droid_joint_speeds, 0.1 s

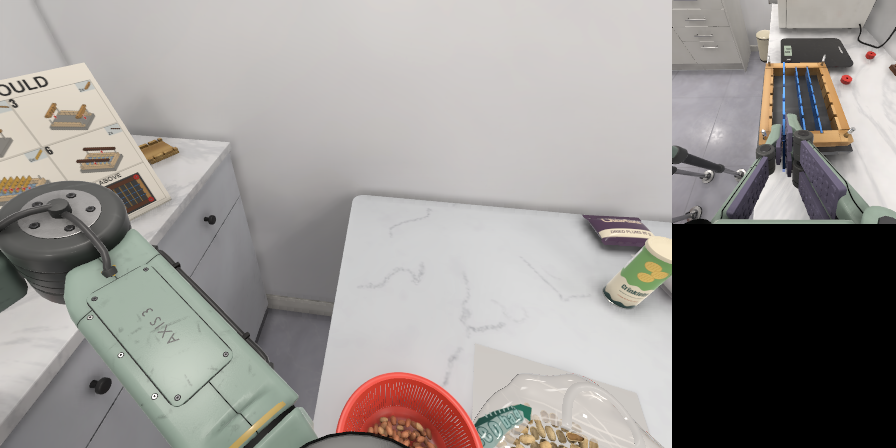R joints -52 104 -82 100 -50 50 -33, -81 491 108, -77 2 -64, 3 100 0, 2. Torso joints 615. Base. Head 9 43. Camera 238 12 450, 73 11 -68, 15 -99 0

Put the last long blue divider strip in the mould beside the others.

[-0.42, -0.04, -0.14, -0.27, -0.07, -0.04, -0.01, 1.00, -0.001, 0.000, 0.000, 0.00, 0.00, 0.00]
